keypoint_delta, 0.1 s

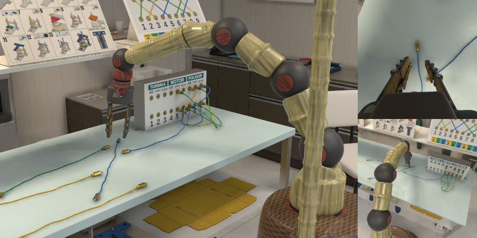R -227 586 1679, -13 99 8, 99 13 -3, 44. Base. Camera 1467, 0 30 95, 100 0 0

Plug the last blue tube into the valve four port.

R495510522507503504508498506
